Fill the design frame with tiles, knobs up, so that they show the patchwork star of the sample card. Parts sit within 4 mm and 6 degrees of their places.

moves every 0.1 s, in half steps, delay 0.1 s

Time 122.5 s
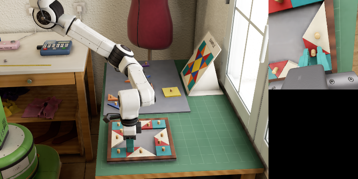C531 R491723510500600500502500400020e481659592

R493456523502498501509e515484523
R489468543500494500500e512494544
R485486564500490500500e505510565
R480498583500490500500e497522581
R475500594502490501500e490524592
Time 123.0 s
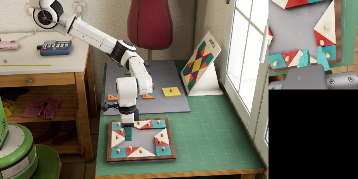C531 R489714519500600500506500400022e484657601

R473500600502490501500e485522598
R474500601502492501500e481520597
R476500600502492501500e475518597
R476500600502490501500e470516598
R474500601502490501500e464512598
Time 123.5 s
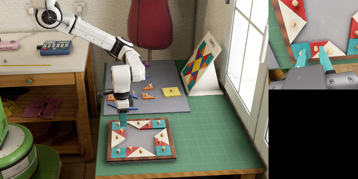C531 R483714544500600500514500401029e479663627

R474500601502490501500e460510597
R474500601502490501500e454504597
R474500601502490501500e448500598
R477500601500492500500e441494597
R477500601502492501500e437490596
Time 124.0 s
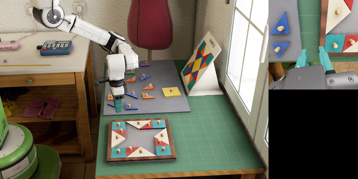C531 R476714571500600500523500403029e468665653

R474500601502490501500e430486592
R474502601502490501500e424480590
R477504598502490501500e420476585
R478506591502490501500e420474576
R480508580500492500500
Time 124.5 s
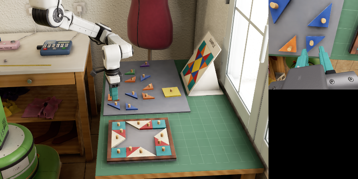C531 R469714597500600500531500405029e448661677

R483508564500494500500
R488506545502494501500
R494504526
R497504513
hold
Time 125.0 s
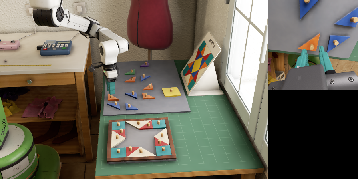C531 R465716612500600500537500407029e433657688

hold
hold
R500516500
R497532500498498499500
R497536500
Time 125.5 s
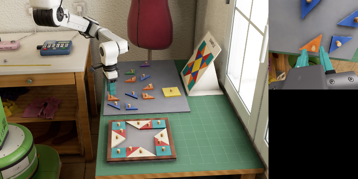C531 R465719613500600500537501407029e433657688

R497528500500500500471
R500518500
R500510500
hold
hold
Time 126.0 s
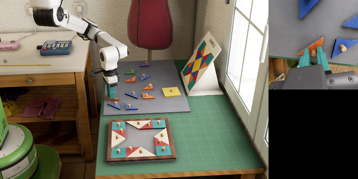C531 R465725613500600500537500407015e430659687

hold
hold
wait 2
R500484500
R501468498500502500500
R508456491500510500500
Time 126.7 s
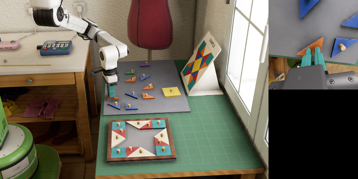C531 R465722613500600500537500407010e430659688

R515456479500520500500
R528464461500532500500
R542476444500542500500e592482463
R554488428500548500500e605484445
R563496417498550499500e604488431
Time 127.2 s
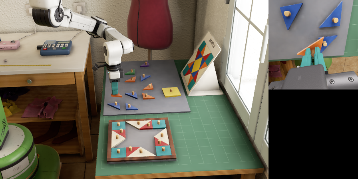C531 R472714603500600500511500401010e445655683

R567500412498550499500
R567500412498550499500
R567500412498548499500
R565500414500548500500
R567500412501550498500e569476412
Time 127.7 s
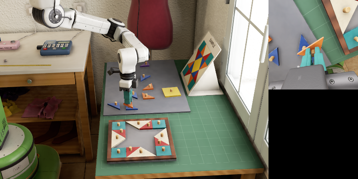C531 R490714580499600500467500406010e470652663

R567500412500550497500e561476410
R567500412498548499500e551478412
R565502414498548499500e542482410
R566504417498550499500e536482408
R562506421498550499500e528484411
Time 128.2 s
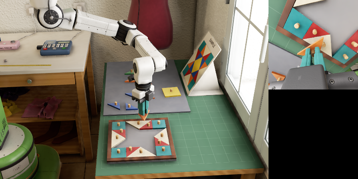C531 R507714557500600500429500430010e485646639

R553508432498544499500
R544510445498540499500
R531508463500530497500
R521508478500518497500
R509504492498508499500
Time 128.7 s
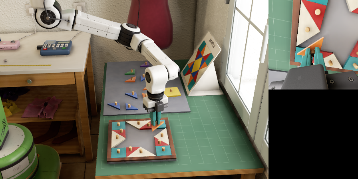C531 R518716542500600500409500459010e490644619

hold
R499500502500500500500
R500500500
hold
R500506500
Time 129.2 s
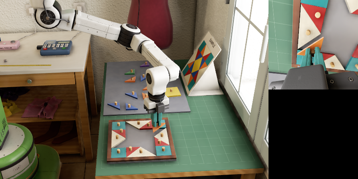C531 R519717541500600500408500461010e490644618

R500520500500502500500
R500528500
R498526499
R500520500
R503514503
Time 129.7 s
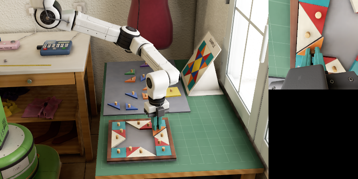C531 R519722541500600500408500461010e489647617

R505508504
R504504501
R503500500500500500510
R500500500
hold
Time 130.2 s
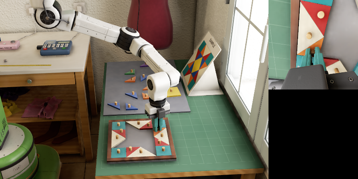C531 R520724542500600500408500461010e489648616

hold
hold
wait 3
R500484500
R500468503e509478505
R498456512503498500500
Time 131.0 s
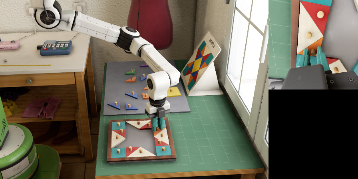C531 R520722542500600500408500461020e489647617

R498456524503496500509
R494468545500494500500
R491484566500492500500
R488496585500490500500
R487500596500490500500e478500591
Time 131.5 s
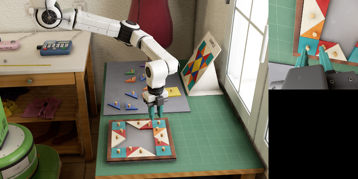C531 R518714553501600501410501457029e489643627

R486500603499490502500e472498594
R486500603500490503500e468494593
R486500603502490501500
R486500603500490500500
R486500603500490500500
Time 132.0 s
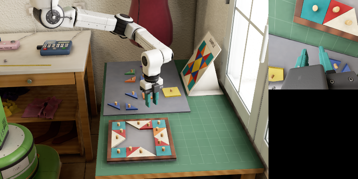C531 R515714580500600500414500449029e481643651

R487502602502490501500
R487504599502490501500e449490572
R488504595500490500500
R488506582500492500500
R491508566500492500500
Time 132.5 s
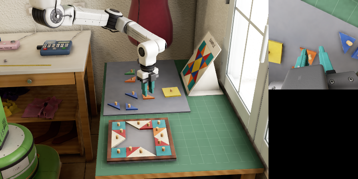C531 R511715606500600500419500441029e467642672

R494508545502494501500
R495504527502496501500
R498502512
hold
R500500500
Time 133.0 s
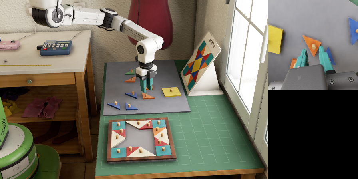C531 R510717615500600501421500438029e460642678

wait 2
R498516499
R498532499
R498538499
R498530499498500499471
R498518499
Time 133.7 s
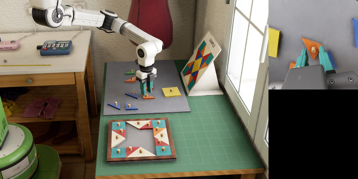C531 R510722614500600501421500438029e460645677

R500508500
hold
hold
R500500500
hold
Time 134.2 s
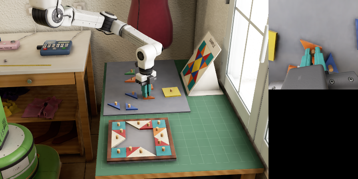C531 R510725614500600500421500438011e459647677

hold
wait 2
R500484500e506486502
R500468497e507478504
R498456490e509476502
R493456478e513480498
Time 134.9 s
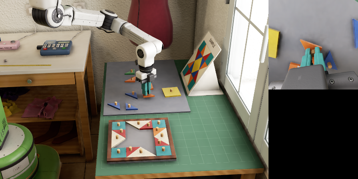C531 R510720614500600500422500438010e460645678

R487464460
R481476439502502501500
R477488422
R473496411500502500500
R471498407e541512446
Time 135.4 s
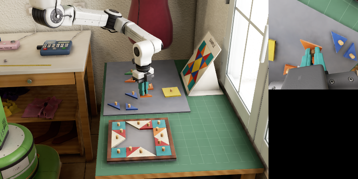C531 R505714599500600501421500439010e466643673

R471498404499502502500e543510440
R471500404499502502500e543512434
R471500407e540512431
R471500407498502499500
R471502407
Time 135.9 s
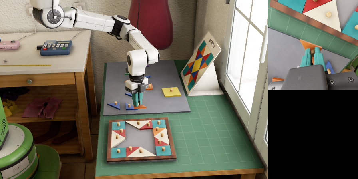C531 R498714575500600500420500440010e477646656

R473506409500502500500
R473506414500502500500
R476508427
R481508439498502499500e514506444
R488508458
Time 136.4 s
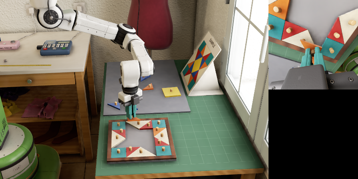C531 R491715553500600500419500441010e484650636

R492508475500502500500
R496504489
hold
hold
hold
R500512500
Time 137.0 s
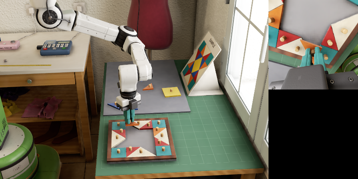C531 R490717548500600500419500442010e485651630

R500524503500498500500
R500528503
R502524501
R499516502
R496510505
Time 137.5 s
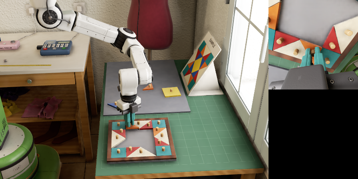C531 R490722548500600500419500441010e484654630

R496506505
R497504503500500500510
hold
hold
hold
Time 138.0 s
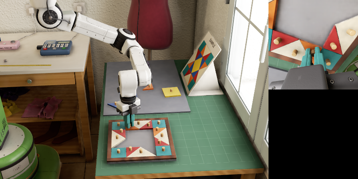C531 R489724549500600500419500441010e483655631

hold
hold
hold
hold
R500484500
R500468503
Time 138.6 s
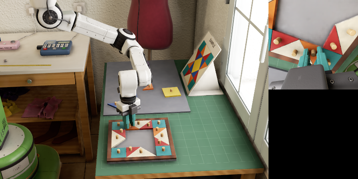C531 R489724549500600500419500441020e483655631

R504456511500502500500
R508456525500502500510e506472526
R514468549500504500500e498474546
R520486569500504500500e487482565
R526496590500504500500e475486581
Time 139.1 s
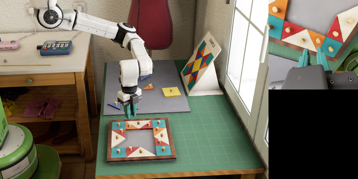C531 R491714557500600500418500443020e484649637

R530500604500506500500e468484591
R532500611e461480593
R532500611502504501500
R530500610502506501500
R533500609500506500500
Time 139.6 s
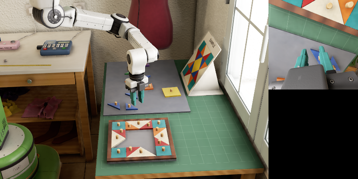C531 R499714584500600500415500447030e475645660

R533498609500504500500
R532498611500504500500e451476564
R532500611501506498500
R532502608
R531504605500504500500
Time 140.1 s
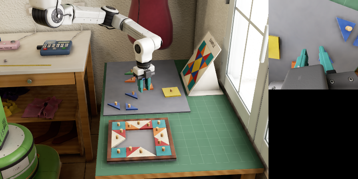C531 R508714613500600500413500451030e462640678

R530506601500506500500
R526506587e471488525
R520508569500504500500e480488517
R514506549e488492511
R508506531e493500505
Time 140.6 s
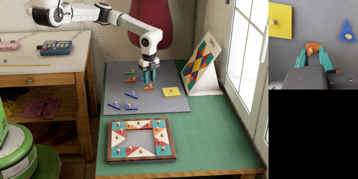C531 R514716636500600499411500454030e453637686

Re496502502
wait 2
R500500500
hold
R500508500
R500524497501502498500
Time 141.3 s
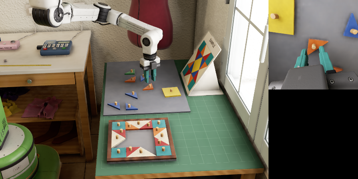C531 R515717639500600500411500454030e451637687

R498536496
R498534496
R498524499500500500470
R500512500
R500504500
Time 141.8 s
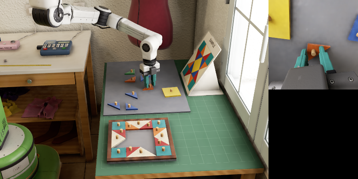C531 R515724638500600500411500455030e451642685

hold
hold
hold
hold
R500500500
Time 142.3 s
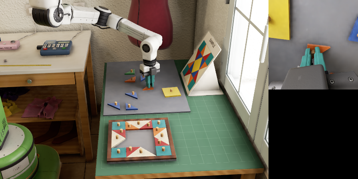C531 R515725638500600500411500455010e451642685

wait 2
R500484500
R498468499500498500500
R499456489500492500500
R499456473500486503500
R499464452500478503500e527486486
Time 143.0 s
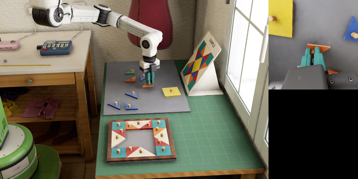C531 R515718636500600500412500452010e451640686

R497476429500470500500e535494477
R498488407500466500500e544508464
R497496392500466500500e553516450
R498500388500466500500e555520442
R498498388500466500500e553520437
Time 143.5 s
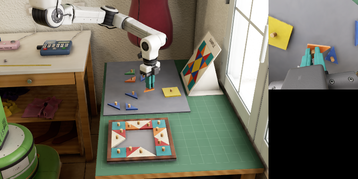C531 R514714614500600500429500430010e462640678

R496498387500466500500e553520432
R496500387498466499500e551520428
R498500388498464499500e549516424
R497500390500464500500
R498498388500466500500
